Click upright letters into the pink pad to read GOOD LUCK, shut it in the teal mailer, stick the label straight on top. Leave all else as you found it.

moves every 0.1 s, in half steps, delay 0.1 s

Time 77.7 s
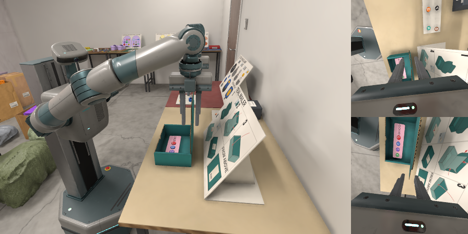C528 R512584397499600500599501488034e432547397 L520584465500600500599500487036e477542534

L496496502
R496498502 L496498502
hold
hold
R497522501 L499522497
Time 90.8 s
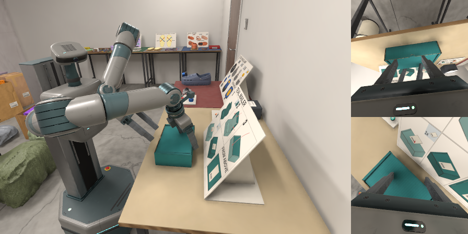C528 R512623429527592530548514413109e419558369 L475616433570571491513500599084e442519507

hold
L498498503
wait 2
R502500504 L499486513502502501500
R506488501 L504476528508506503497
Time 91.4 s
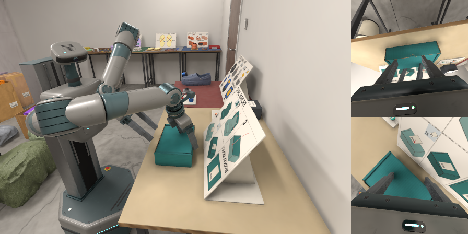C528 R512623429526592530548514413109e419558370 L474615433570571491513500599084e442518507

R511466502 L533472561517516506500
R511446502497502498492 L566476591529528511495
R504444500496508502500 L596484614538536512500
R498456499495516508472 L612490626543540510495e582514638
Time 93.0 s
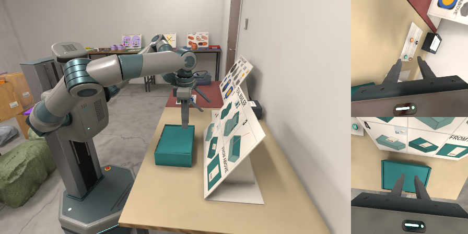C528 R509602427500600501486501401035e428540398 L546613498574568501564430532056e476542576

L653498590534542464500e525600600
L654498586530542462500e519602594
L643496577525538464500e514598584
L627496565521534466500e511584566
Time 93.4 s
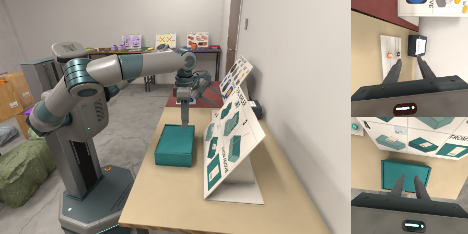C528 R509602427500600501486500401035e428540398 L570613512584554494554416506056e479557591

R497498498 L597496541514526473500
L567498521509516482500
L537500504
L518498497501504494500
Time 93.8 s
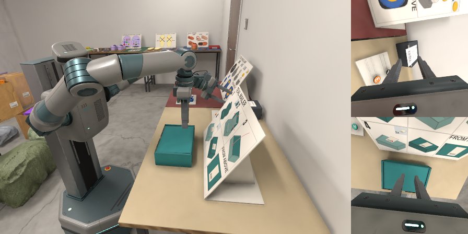C528 R509602427500600500486500401035e428540398 L584613518589545488545411494056e480564597

hold
hold
hold
hold
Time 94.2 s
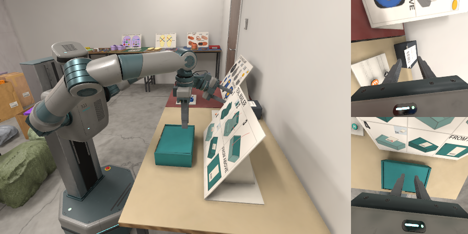C528 R509602427500600501486500401035e428540398 L585614517589544487543410494056e481565597

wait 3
R498500496 L496496495
R496500495 L497496493
hold
hold
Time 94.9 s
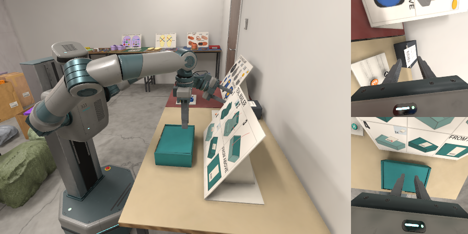C528 R509602426500600501486500401035e428540397 L585614517589544487543410494056e481565596

hold
hold
L514504497
L530510493
L540516492
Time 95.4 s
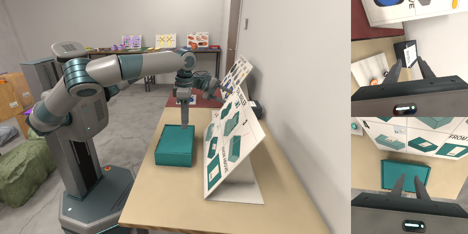C528 R508602426500600500486500401035e428540397 L586614517589544487543410494056e481565596

L539516491
L529514495
L517506496
L508502498
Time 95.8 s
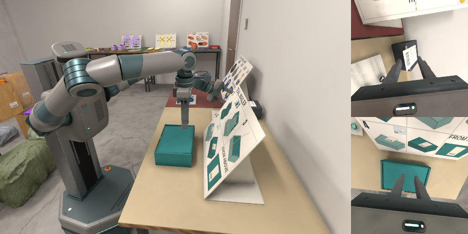C528 R509602426500600500486500401035e428540397 L592617515589544487543410494056e484568592

hold
hold
L498498499500500500494
hold
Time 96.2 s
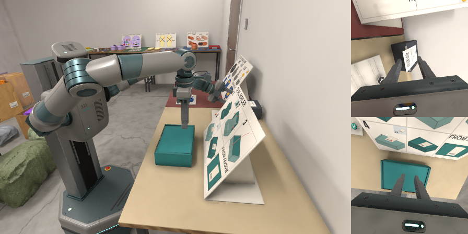C528 R509602426500600500486500401035e428540397 L593617515589544487543410494056e484568591

hold
hold
L498496499500500500488
hold
L497496498500500500462
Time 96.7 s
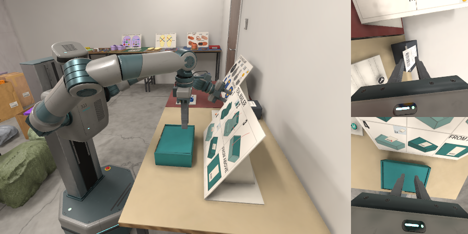C528 R509602426500600501486500401035e428540397 L593617515589544487544410494038e484568591

hold
L498496499
hold
hold
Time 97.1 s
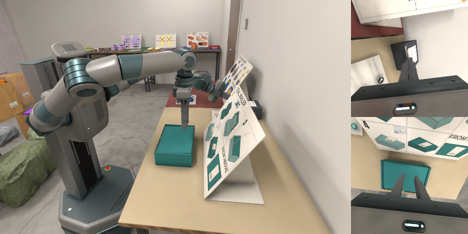C528 R509602426500600501486500401035e428540397 L593617515589544487543410494000e484568591

hold
L497490501
L497480501e498486492
L497464501
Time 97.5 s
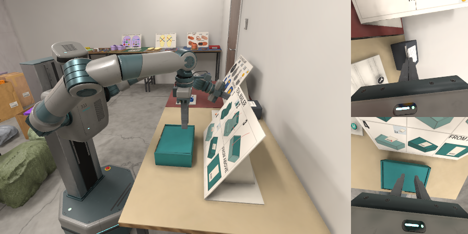C528 R509602426500600501486500401035e428540397 L593617515589544487544410494000e484568591

L496450500
L497438498
L497432498
L498426499
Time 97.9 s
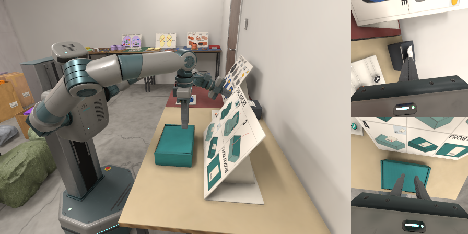C528 R509602426500600501486500401035e428540397 L593611515589544487544410494000e483564591

L490424494e487462490
L450442474e486462492
L405464448e486462492
L367486427e490468486
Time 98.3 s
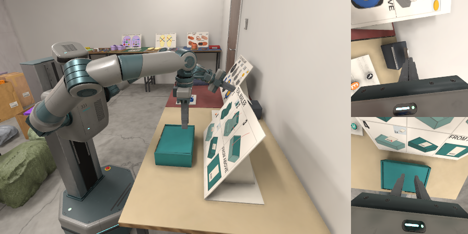C528 R509602426500600500486500401035e428540397 L590600514589544487544410494000e480557591

L349498418e493468477
L341502415e496466465
L339504414e499464452
L339502414500498500500e500460439
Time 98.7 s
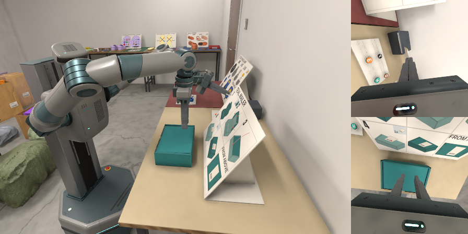C528 R509602426500600501486500401035e428540397 L567599501589544487543410494000e478552588

L337502413e501458426
L339504414e501456411
L337504413e499454398
R498498499 L336504415e496454389
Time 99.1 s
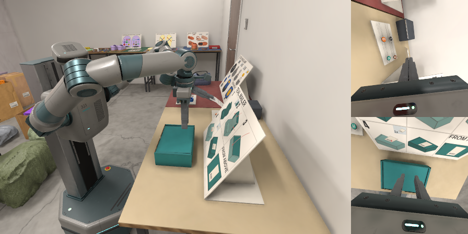C528 R509602426500600501486500401035e428540398 L543600488589544487543410494000e478545576

L336504415e493456375
L342504406e487458358
L351504396e480462342
L365506376e475472324
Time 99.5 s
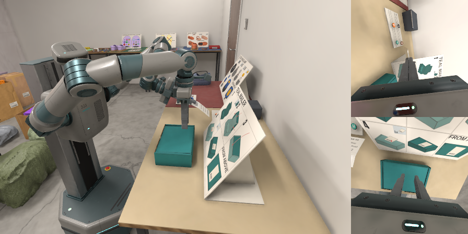C528 R509602426500600501486500401035e428540398 L518600474589544487543410494000e476537555

L383506362e469484318
L406508348e465498318
L426508339
L443506345
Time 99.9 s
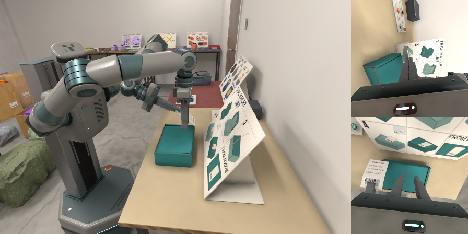C528 R509602426500600501486501401035e428540398 L501601453589544488543410494000e471535527

L454506361
L466502392
L475500426
L488500459
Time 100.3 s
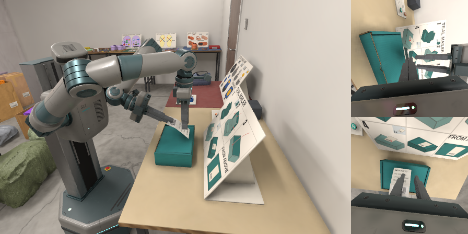C528 R509602425500600501486501401035e428540398 L494602431589544489544410494000e465539509

hold
hold
L500498500
hold
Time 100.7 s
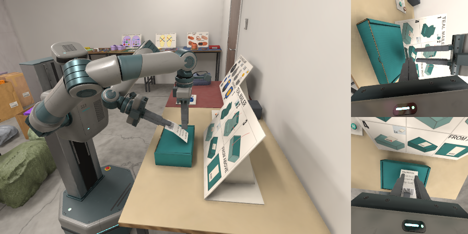C528 R509602426500600501486501401035e428540398 L493603428589544488543410494000e464539507

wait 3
L499498506
L500498507
hold
hold
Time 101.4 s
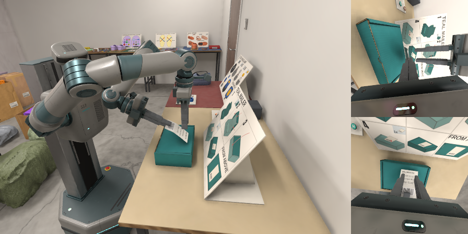C528 R509602426500600501486501401035e428540398 L493603428589544488543410494000e465539507

hold
hold
R498512503 L500516500
R497524505 L498532499500502500500
R497542505 L490544501
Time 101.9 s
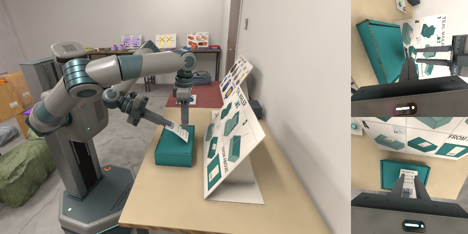C528 R508603426500600501486501401035e428540397 L493604428589544488543410494000e465540507

R495550504 L482544503
R493554503 L478542505
R491554504 L478540505
R491552504 L483538504e501518479
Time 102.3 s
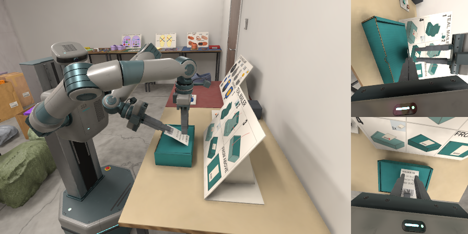C528 R508611426500600501486501401035e429543394 L491611428589544487543410494000e466544504

R492550502 L486534503
R493544503 L491526504
R496536502 L493518503
R498528503 L496510502
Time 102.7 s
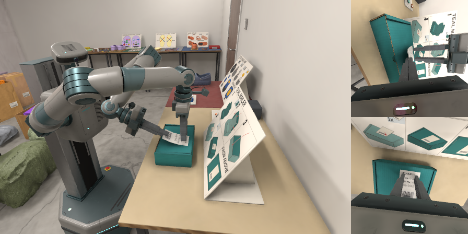C528 R507619426500600501486501401035e429545392 L489616428589544487543410494000e466545501

R498524503
hold
hold
hold
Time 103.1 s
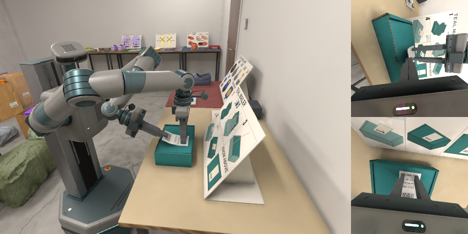C528 R507621426500600500486500401035e429546392 L489617428589544487543410494000e466546501

L499498502500500500516
hold
hold
hold
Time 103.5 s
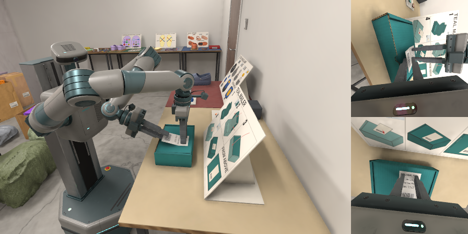C528 R507621426500600500486500401035e429546392 L489617428589544487543410494016e466546501

L499498502
L493496503
L483492504
L470484507
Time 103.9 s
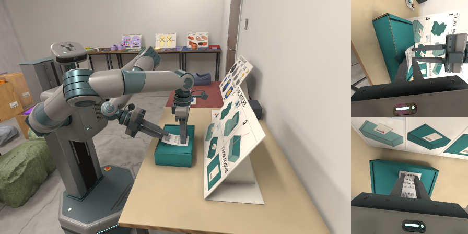C528 R507621426500600500486500401035e429546392 L489617429589544487543410494016e466546501

L455476508499500502506
R493502503 L443470509
R488496504 L436466512500500500513e461462490
R472494506 L432460519e455454493
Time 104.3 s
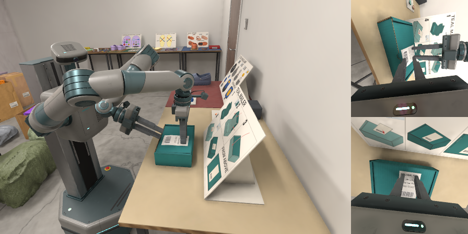C528 R507621426500600500486500401035e429546392 L481613430589544487544410494034e462542500

R457498509 L429456527e443436497
R458506507 L429452531e439430504
R471514505 L432454533e444436507
R485516505 L442460530e454450509
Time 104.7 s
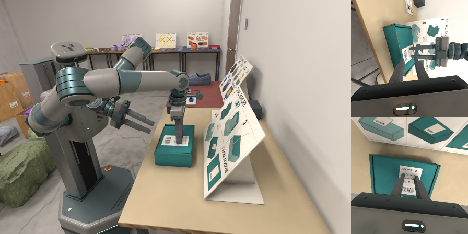C528 R502621427500600500486500401035e426544389 L471607433589543486543410494034e455535500

R492512505 L451466526e456456510
R490504505 L464474520e457460509
R482494506 L474482515e460464508
R467494508 L485488509
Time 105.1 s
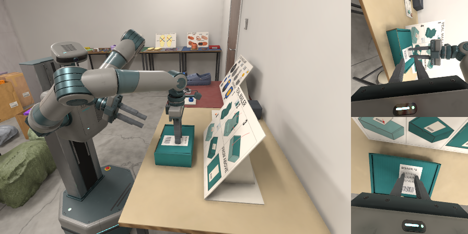C528 R500621427501600500487500401035e425543388 L463602437589544487543410494034e446525501

R457496509501500503500 L491494506
R460506508
R472514506
R486516503
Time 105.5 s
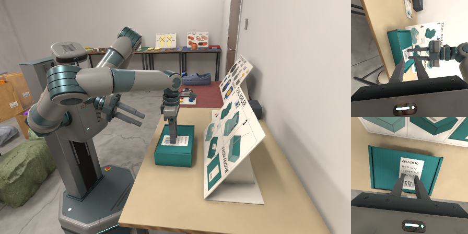C528 R495622428501600500487500401035e422541386 L462601437589544487543410494034e444523502

R491512504
R489504503e501500503
R482494506
R468494506
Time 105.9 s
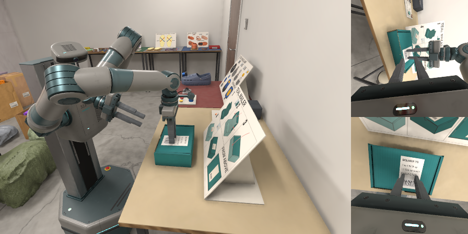C528 R494622428501600500487500401035e421541385 L462602437589544487543410494034e444523502

R457496509
R461506506
R472514506
R486516503
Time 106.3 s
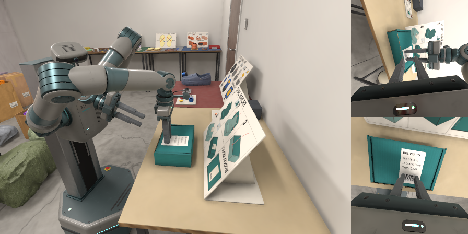C528 R489622429501600500487500401035e418539384 L462601437589544487543410494034e444523502

hold
hold
hold
R493500503
R493486503
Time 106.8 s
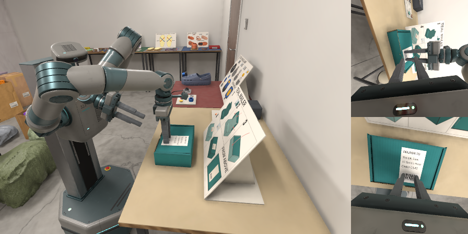C528 R488622429502600500487500401035e417539383 L462601437589544487543410494034e444524502

R492464505
R498438503
R503400488 L498496503
R508376468e481468512
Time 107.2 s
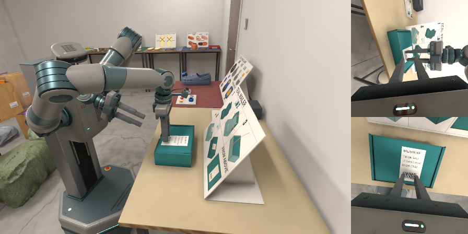C528 R488617429500600500487500401035e416537384 L462601437589544487543410494034e444523502

R516376437
R521394417
R518422422
R515446441
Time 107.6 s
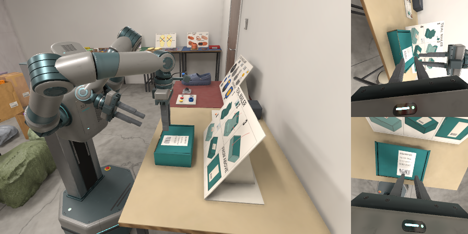C528 R490599419500600501487501401035e413533384 L462601437589544487543410494034e444523502

R508468468
R504486486
hold
hold
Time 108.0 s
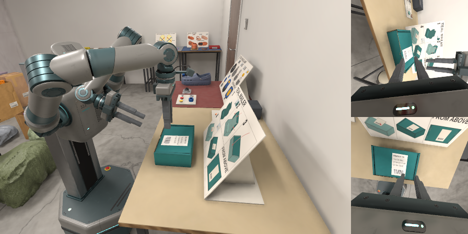C528 R492594413500600501487501401035e413534384 L462601437589544487543410494034e444523502

hold
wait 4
R499496506
R500496507
hold
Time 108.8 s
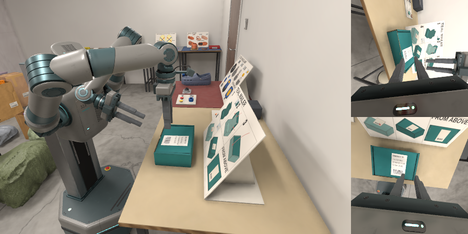C528 R492594413500600500487500401035e413533384 L462601437589544487543410494034e444523502

hold
hold
hold
hold
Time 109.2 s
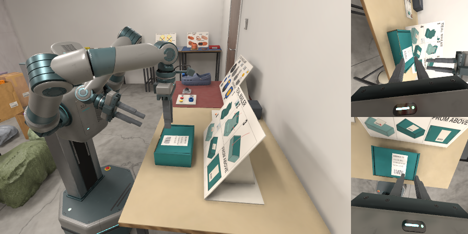C528 R492594414500600500487500401035e413533384 L462601437589544487543410494034e444523502

hold
hold
hold
hold
